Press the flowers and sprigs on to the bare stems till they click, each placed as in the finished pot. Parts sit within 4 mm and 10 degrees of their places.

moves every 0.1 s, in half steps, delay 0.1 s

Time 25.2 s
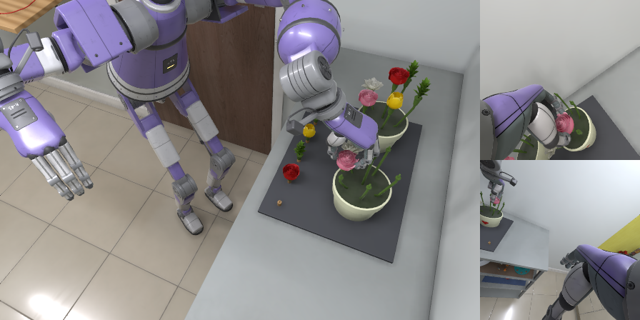C553 R415617339500600500566500425096t515488623i521606624m504606625r487607622e342609382 L542647360504599511405500532032t515478625i525431626m505431626r490457555e521598439

L500510500
L503512500i498507498
L503512500
L500512500
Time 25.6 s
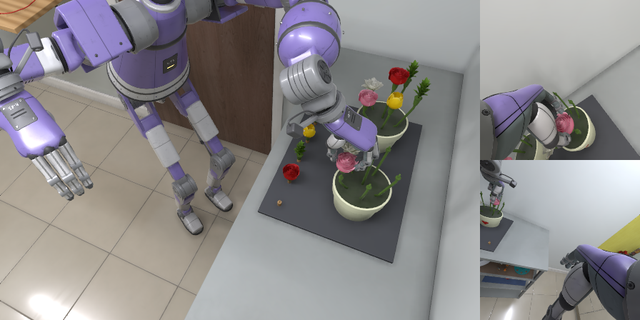C553 R415617339500600500566500425096t515488623i521606624m504606625r487607622e342609382 L543649360504599511405500532033t515479625i524430626m506431626r490457555e521599439

L500512500
L500512500
L500512500
L500512500
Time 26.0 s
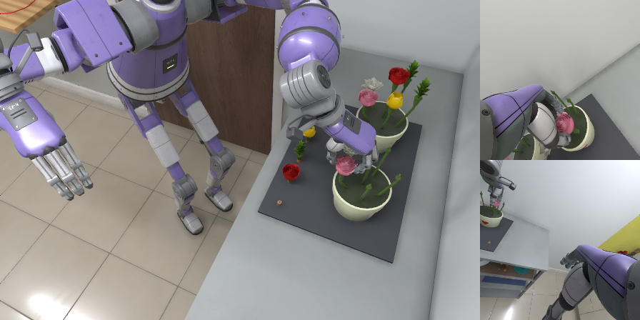C553 R415617339500600500566500425096t515488623i521606624m504606625r487607622e342609382 L543651360504599511405500532033t515479625i524430626m506431626r490457555e522600439

L500512500
L500510500
L500508500
hold
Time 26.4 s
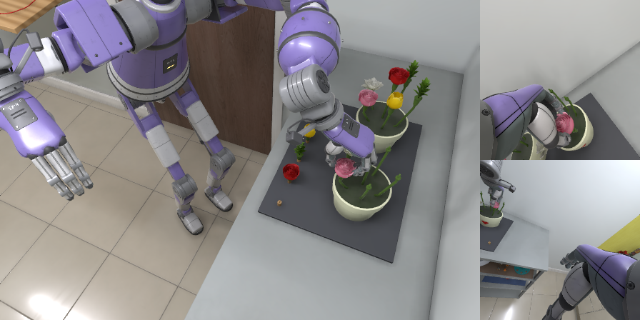C553 R415617339500600500566500425096t515488623i521606624m504606625r487607622e342609382 L543653360504599511405500532033t515479625i524430626m506431626r490457555e522601439

L500500500
hold
Lt502483496i498509498m500507497r500500501
L500504500t503475493i498513497m500511496
L500506500t503472491i498514496m500512495
L500512500t503471491i498515496m500513495
